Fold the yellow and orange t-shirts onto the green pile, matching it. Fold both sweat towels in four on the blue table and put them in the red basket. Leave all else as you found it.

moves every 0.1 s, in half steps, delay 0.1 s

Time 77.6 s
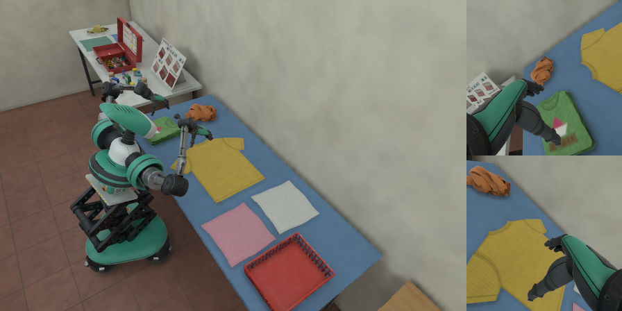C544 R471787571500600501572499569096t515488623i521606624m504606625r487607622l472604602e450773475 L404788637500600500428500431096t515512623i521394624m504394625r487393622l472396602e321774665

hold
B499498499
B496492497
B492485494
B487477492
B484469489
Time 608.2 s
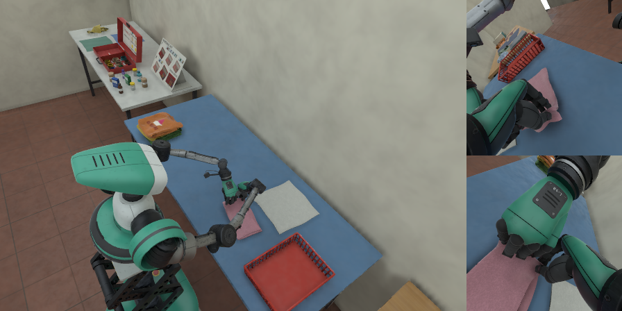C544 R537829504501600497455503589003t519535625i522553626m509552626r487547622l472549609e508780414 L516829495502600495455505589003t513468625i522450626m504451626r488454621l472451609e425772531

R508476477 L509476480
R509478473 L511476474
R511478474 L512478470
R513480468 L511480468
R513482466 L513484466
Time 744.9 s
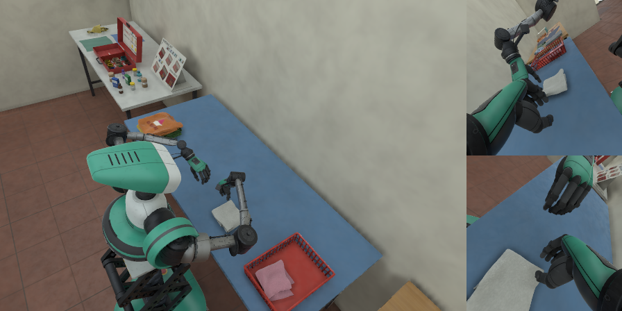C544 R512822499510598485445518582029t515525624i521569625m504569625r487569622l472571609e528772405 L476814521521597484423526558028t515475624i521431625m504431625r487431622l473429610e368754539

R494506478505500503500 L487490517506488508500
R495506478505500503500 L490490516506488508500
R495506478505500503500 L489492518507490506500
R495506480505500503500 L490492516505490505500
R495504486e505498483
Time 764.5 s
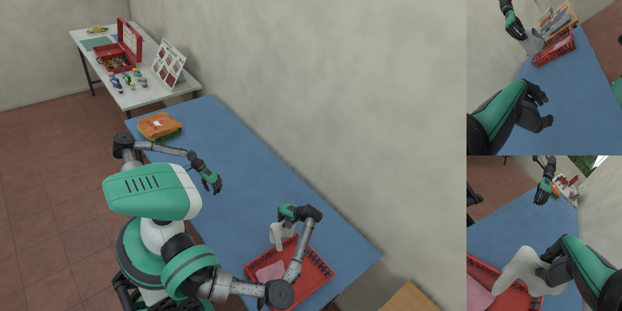C544 R577786438499600502444497583005t517529624i522550626m505548626r487548622l472549609e555760349 L493811500516598491416518551028t515475624i521431625m504431625r487431622l473429610e386747512

R525496478
R526498478498500499500
R526498478
R525500478498500499500
R525500476498500499500
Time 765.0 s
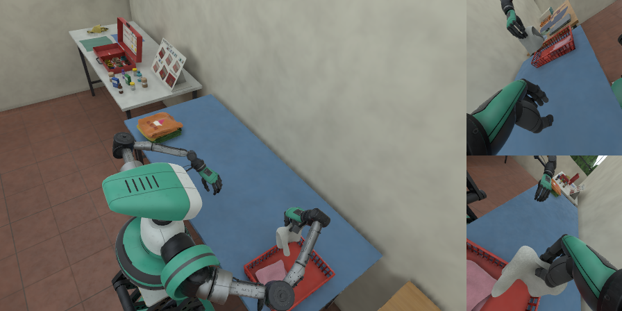C544 R583786432499600501444499583005t517529624i522550626m505548626r487548622l472549609e555759348 L493811500516598491416518551028t515475624i521431625m504431625r487431622l473429610e386747512

R527500476
R527498476496500499500
R528500474497500497500
R528502472497500497500
R529504470497500497500
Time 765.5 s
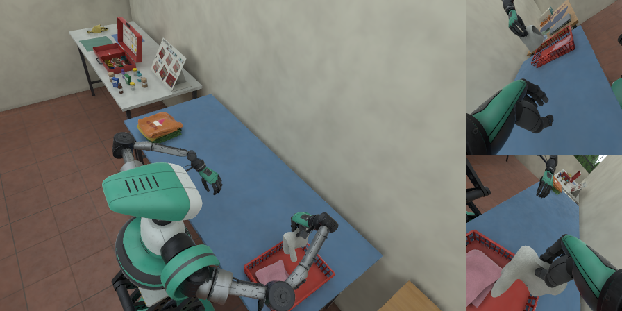C544 R590786426501600499444501583005t517529624i522550626m505548626r487548622l472549609e555758347 L493811500516598491416518551028t515475624i521431625m504431625r487431622l473429610e386747512

R530508471497500497500e501490496
R530512471497500497500
R529516468497500497500
R529518470495500497500
R528520474
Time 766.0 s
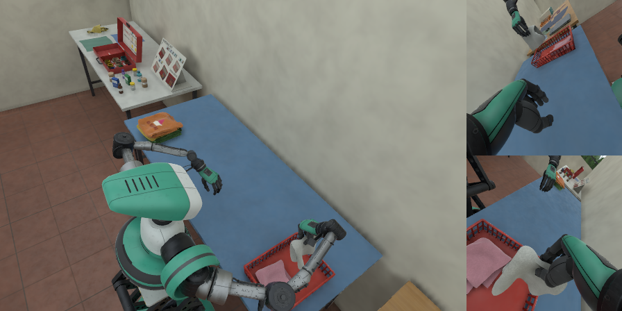C544 R598790418503600496444505583005t517529624i522550625m505548626r487548622l472549609e555757346 L493811500516598491416518551028t515475624i521431625m504431625r487431622l473429610e386747512

R525522478495500497500
R521524477495500497500
R518528478493500496500
R516534477493500496500
R513538481493500496500
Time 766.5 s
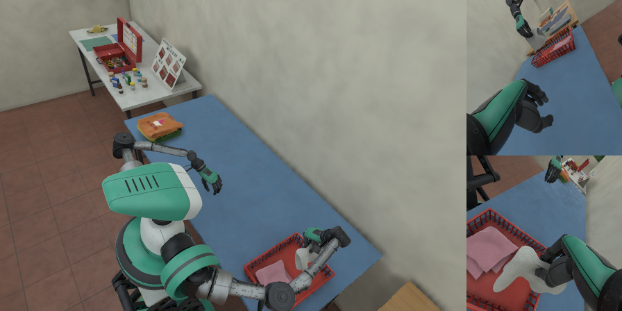C544 R604797412505600492444510583005t517529624i522550625m505548626r487548622l472549609e555758347 L493811500516598491416518551028t515475624i521431625m504431625r487431622l473429610e386747512

R512540485493500494500
R509542488493500494500
R504544493495500497500
R501544498495500497500
R499542502495500497500
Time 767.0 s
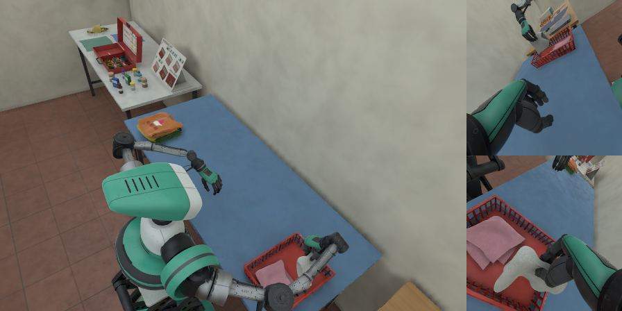C544 R606808409509599487445516582005t517529624i522549625m505548626r487548622l472549609e554762346 L493811500516598491416518551028t515475624i521431625m504431625r487431622l473429610e386747512

R499540504495500497500
R496532509497500497500e499504502
R489526518
R483518526
R479518534
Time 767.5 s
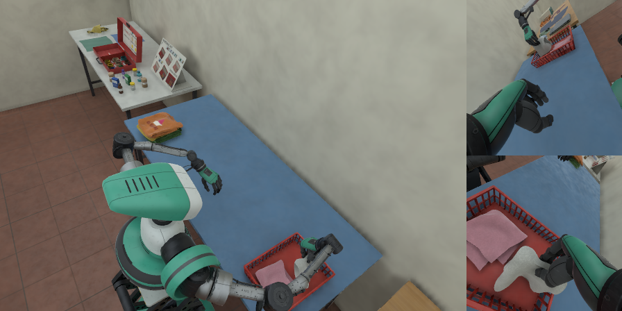C544 R604816413510598484445519582005t517529624i522549625m505548626r487548622l472549609e554764348 L493811500515598491416518551028t515475624i521431625m504431625r487431622l473429610e386748512

R479520532
R483522526502500501500
R486524521
R488526522502500501500
R489528518502500501500
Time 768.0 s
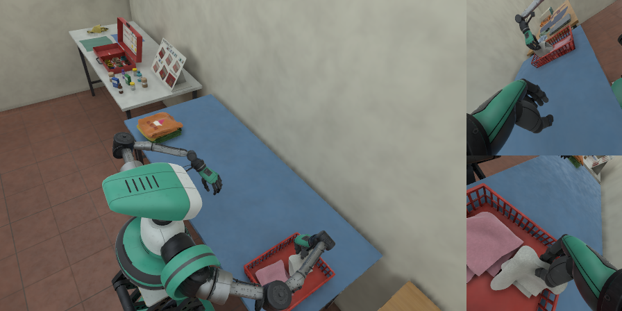C544 R600822420510598485445518582005t517529624i522549625m505548626r487548622l472549609e553767351 L493811500515598491416518551028t515475624i521431625m504431625r487431622l473429610e386747512

R492526516504500501500
R494528513503500503500
R495528511503500503500
R496530509503500503500
R496528509506500502500
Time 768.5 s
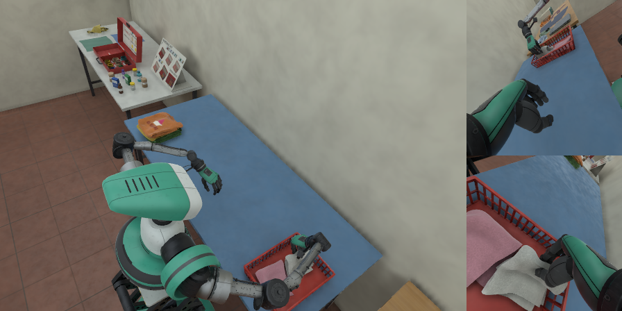C544 R598829423508599488445514582005t517529624i522549625m505548626r487548622l472549609e552770353 L493811500516598491416518551028t515475624i521431625m504431625r487431622l473429610e386747512

R496530507506500502500
R497528505505500503500
R498528501505500503500
R498528501503500503500
R500518500
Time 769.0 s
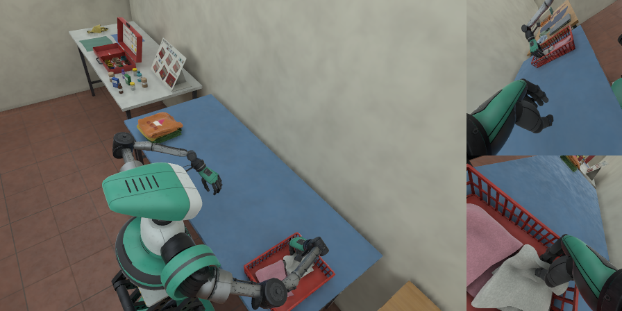C544 R598837424505600493445509583005t517529624i522550625m505548626r487548622l472549609e551774355 L493811500516598491416518551028t515475624i521431625m504431625r487431622l473429610e386747512

R500508500
hold
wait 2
R499500502502496501500
R499500504503492503500
R500500506503490503500
